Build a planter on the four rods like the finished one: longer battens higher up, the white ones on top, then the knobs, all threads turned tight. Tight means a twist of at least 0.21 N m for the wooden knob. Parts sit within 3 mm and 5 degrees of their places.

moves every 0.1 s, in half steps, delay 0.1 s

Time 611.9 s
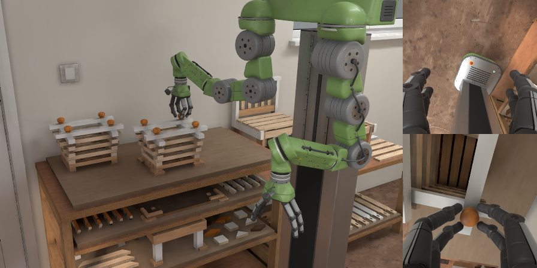C519 R476635715500600499423501564023t518481646i518519646m482520646r482481647e527593661 L560670529500600500423500563126t518574647i518426647m482426647r482574647e626623565

R502498498500390500500
R502498498500390502500
R502498498500390502500
R502498500500390500500e500498500
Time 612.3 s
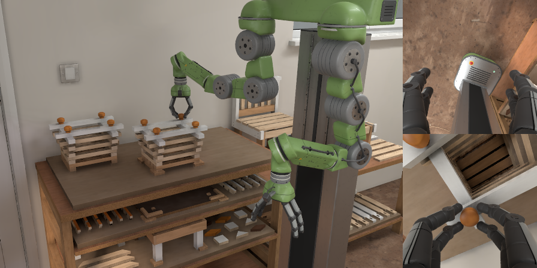C519 R476635714500600499401500487023t518481646i518519646m482520646r482481647e528589660 L560670529500600500423500563126t518574647i518426647m482426647r482574647e626623565

R502498500500390500500e498506502
R500498498500390500500
R500498498500390500500e500500500 Le500498500
R502498498500390500500e500506500
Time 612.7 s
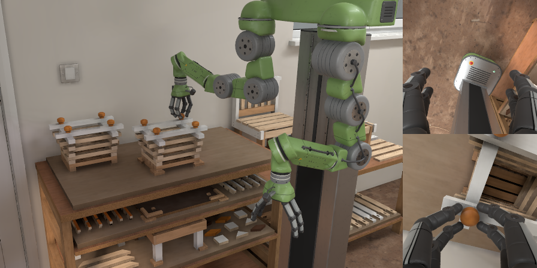C519 R476635714500600500442500418023t518481646i518519646m482519646r482481647e528588660 L560670529500600500423500563126t518574647i518426647m482426647r482574647e626624565

R502498500500390500500
R502498500500388500500e500498498
R502498498500390502500e502506498
R502498498500390502500 Le502494500
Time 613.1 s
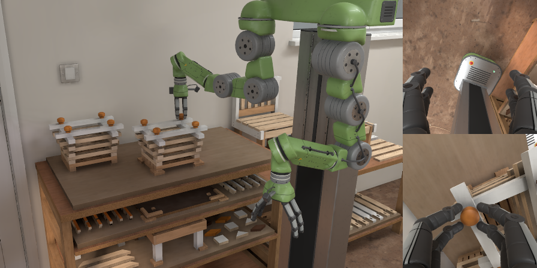C519 R476635715501600500521500402023t518481646i518519646m482519646r482481647e528588660 L560670529500600500423500563126t518574647i518426647m482426647r482574647e626624565

R502498498500390500500e500500498
R502498498502390500500e500508500
R502500498500388500500e500504500
R502498500500388500500e500498500
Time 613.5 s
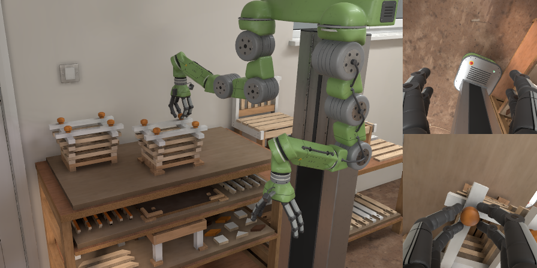C519 R476636714500600500586500449023t518481646i518519646m482519646r482481647e528589659 L560670529500600500423500563126t518574647i518426647m482426647r482574647e626624565

R502500500500390500500e500502500
R502498500500390500500e502500500
R502496498500390502500e500500500
R502498498500392502500
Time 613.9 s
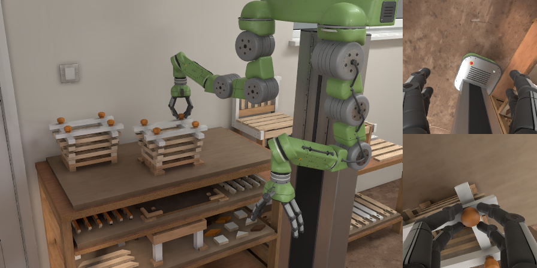C519 R476636714500600500598500519023t518481646i518519646m482519646r482481647e528588660 L560670529500600500423500563126t518574647i518426647m482426647r482574647e626624565

R504500498500400500500e500498500
R502498498500416500500
R500498500500452500500
R502498498500484500500
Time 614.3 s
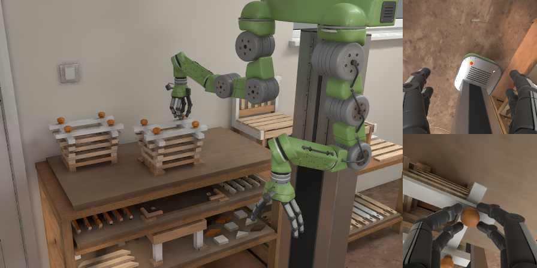C519 R476635714500600500552500586023t518481646i518519646m482519646r482481647e528588659 L560670529500600500423500563126t518574647i518426647m482426647r482574647e626624565

hold
hold
R502498500t500502500i500497500m500498500r500503500
Rt500504500i500495500m500496500r500505500
Rt500504500m500496500
